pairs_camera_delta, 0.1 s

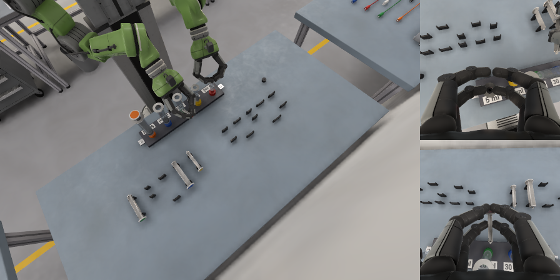R -70 -90 625, 53 72 45, -74 65 -17, 0, tips 18 -6 146, 18 7 146, -18 10 147, -18 -10 147. L 13 -216 698, 29 81 52, -92 38 -9, 1, tips 18 11 130, 18 -6 130, -18 -13 130, -18 12 130. Base. Camera 675, -7 -37 -93

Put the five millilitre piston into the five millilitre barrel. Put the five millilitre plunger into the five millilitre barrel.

R: thumb thumb_x=+0 thumb_y=+2 thumb_z=-1 index index_x=+0 index_y=-3 index_z=-1 middle middle_x=+0 middle_y=-6 middle_z=-2 ring ring_x=+0 ring_y=+6 ring_z=-2 | L: grip=+39 thumb thumb_x=+0 thumb_y=+19 thumb_z=+2 index index_x=+0 index_y=-23 index_z=+1 middle middle_x=+0 middle_y=-15 middle_z=+0 ring ring_x=+0 ring_y=+16 ring_z=+1 | base forward=+0 left=+0 turn_left=+0.0
